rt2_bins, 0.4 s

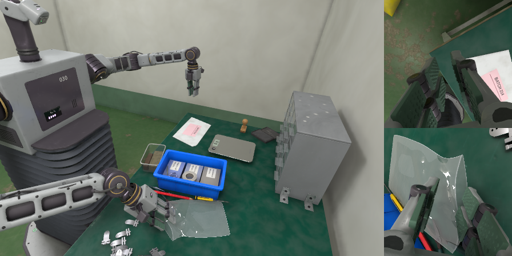R 633 -144 33, 55 28 -79, -70 -36 -62, 36. L 438 640 153, 8 -2 -100, 98 -20 8, 20. Camera 843 -539 667, -27 80 -53, 94 35 5

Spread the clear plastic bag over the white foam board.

0 130 132 134 138 109 127 173 128 128 128 128 128 128 210
